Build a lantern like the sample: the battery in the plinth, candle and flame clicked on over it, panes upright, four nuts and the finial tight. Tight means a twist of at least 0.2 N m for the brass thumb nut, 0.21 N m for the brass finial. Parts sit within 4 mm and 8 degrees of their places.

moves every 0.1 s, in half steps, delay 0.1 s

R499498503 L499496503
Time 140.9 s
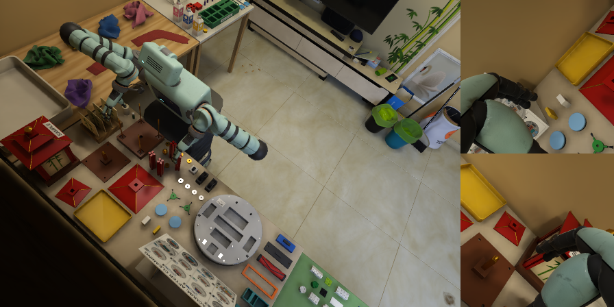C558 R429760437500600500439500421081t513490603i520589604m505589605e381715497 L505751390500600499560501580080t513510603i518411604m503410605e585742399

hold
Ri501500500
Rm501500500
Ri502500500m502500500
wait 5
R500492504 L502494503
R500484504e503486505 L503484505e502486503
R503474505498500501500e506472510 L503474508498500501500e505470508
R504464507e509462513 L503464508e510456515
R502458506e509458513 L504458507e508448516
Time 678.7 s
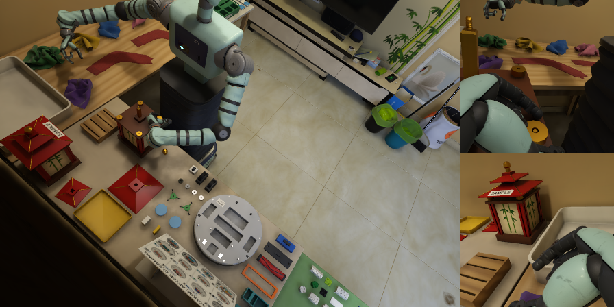C558 R362778525567558454443501418027t513512604i513567605m505537562e412744590 L474783455538558572588500453023t512486604i513436605m506463562e549757427

L506498498500452500500
L512498500500436500500
L514498500500428500500e597540566
L513500501500426500500e591540582
L509500504500430500500e578534588
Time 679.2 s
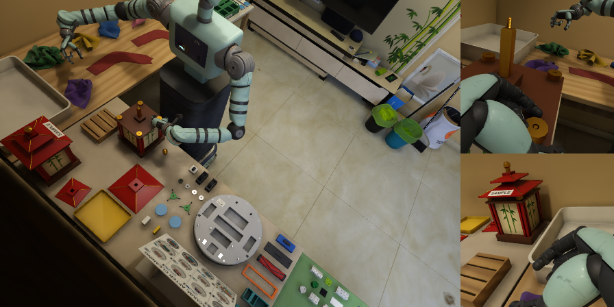C558 R362778525567558454443500418027t513512604i513567605m505537562e412744590 L475783455491558581599500511024t513486604i513435605m505464563e572766441

L508500505500436500500m501499500e563528591
L507498503501458502500m501499499
L504498502501484502500
hold
hold
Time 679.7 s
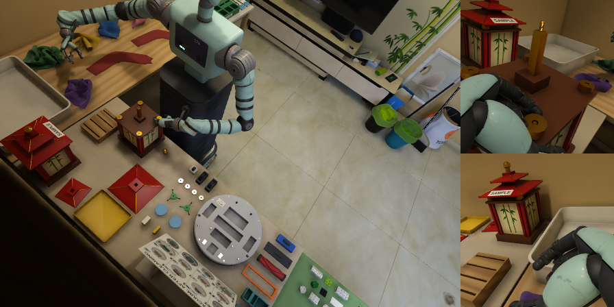C558 R362778525567558454443500418027t513512604i513567605m505537562e412744590 L475783455466558574591501542024t513486604i513435605m506463562e580770454

hold
hold
L501498497
L500498493
L499498491
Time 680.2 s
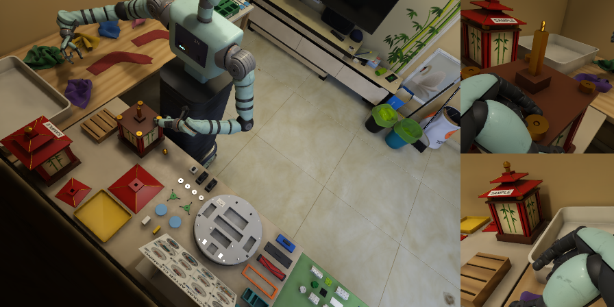C558 R362778525567558454443500418027t513512604i513567605m505537562e412744590 L475783454466558574591501541024t513486604i513435605m506463562e580770454

L499498491
L499498491
L499498491
hold
hold
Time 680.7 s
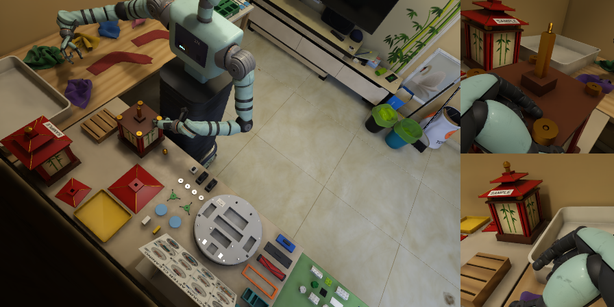C558 R362778525567558454443501418027t513512604i513567605m505537562e412744590 L474783452466558574591501541024t513486604i513436605m506463562e579769452

hold
Lt500495500i500505500
hold
Lt500495500i500505500
Lt500496500i500505500
Lt500496500i500505500
Lt500496500i500505500
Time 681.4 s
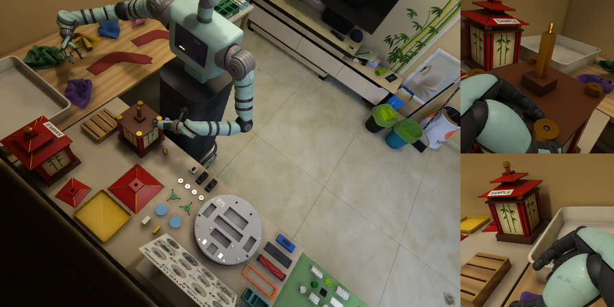C558 R362778525567558454443501418027t513512604i513567605m505537562e412744590 L474783452466558574591501541016t513481605i513441605m506463562e579769452

Lt500501500i500505500
Lt500501500i500505500
Lt500498499i500502499
Lt501488497i501511496m500501499
Lt502479494i503519493m500500497
Li503518494
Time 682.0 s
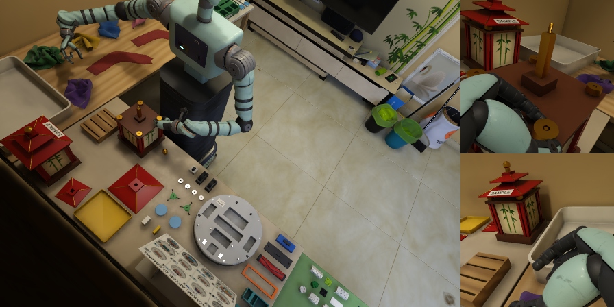C558 R362778525567558454443501418027t513512604i513567605m505537562e412744590 L474783453466558574591501541011t513479604i513447605m506463561e579769452

L502498499500512500500t501487497i501510497m500500497
L499496498500532500500t501485496i501513496m500500497
L496496498500546500500t501483495i502516494
L496498498500552500500t500485496i502514495m500500497
L498496497500540500500t499487496i501512496
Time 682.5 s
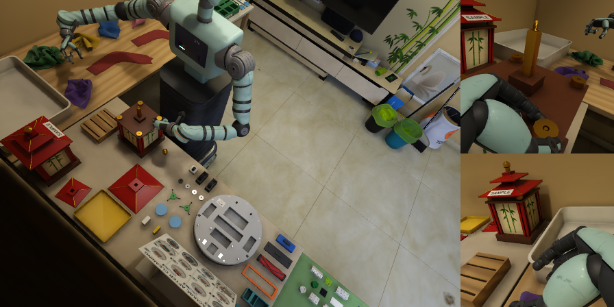C558 R362778525567558454443501418027t513512604i513567605m505537562e412744590 L473783453491558581599500511009t515478605i514448605m506463556e571765439

L501494494500518500500t498485495i501513495m500500498
Lt499482494i503515495m500500498
Lt500479493i503517494
Lt500478492i503519492m500499498
Lt500489497i501510497m500499500
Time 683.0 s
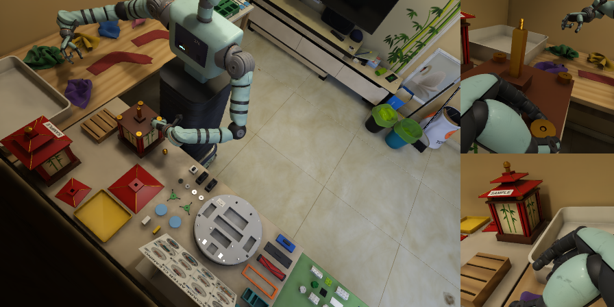C558 R362778525567558454443501418027t513512604i513567605m505537562e412744590 L473783453497558581600500503008t514477604i514448605m506463554e568763436

Lt500501500i501500500m500500501
Lt500502500i500499500
Lt500502500i500498500
Lt500501500i500498500
Lt500502500i500497500
Lt500507500i500491500m500501503
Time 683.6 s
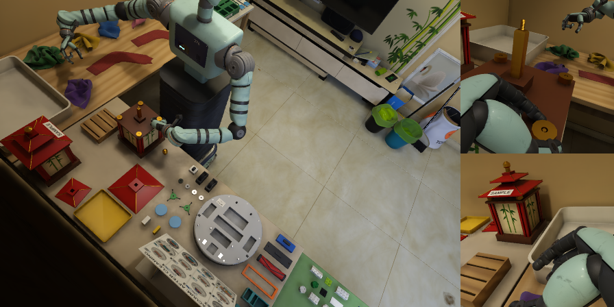C558 R362778525567558454443501418027t513512604i513567605m505537562e412744590 L473783452497558581600500503014t514480605i513445605m506463554e568763436

Lt499508500m500500505
Lt499504500i499493500m499501506
Lm499500505
hold
Li500499500
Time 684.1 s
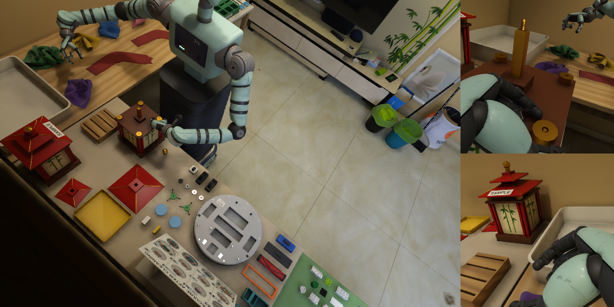C558 R362778525567558454443501418027t513512604i513567605m505537562e412744590 L473783452497558581600500503024t513487605i512436605m505464561e568763436

hold
Lm500500501
L504498500500494500500
L506498501500482500500e521514525
L507498503500470500500
L508498502500462500500
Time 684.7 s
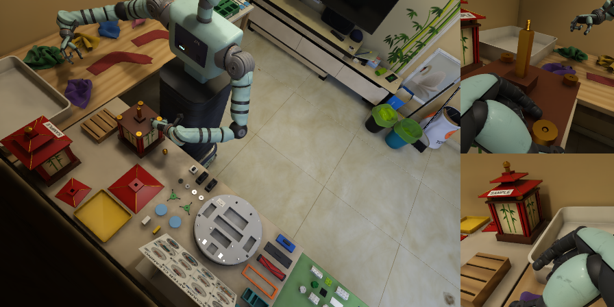C558 R362778525567558454443501418027t513512604i513567605m505537562e412744590 L473783452487558580599500517024t513486605i513435605m505464562e572766441

L508498502500462500500
L507500503500466500500
L504498502500476500500
L503498501500488500500
hold
